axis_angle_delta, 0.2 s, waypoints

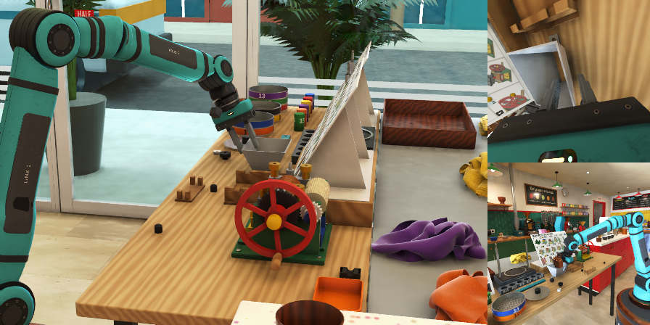R 554 585 857, 43 -3 -90, -90 6 -43, 34. Base. Camera 775 -1351 1414, -11 95 -30, 99 12 1

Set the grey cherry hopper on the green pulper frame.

position: 0.4 0.0 -0.8; rotation: 0.51 -0.84 0.19 0.1
base: 0.0 0.0 0.0
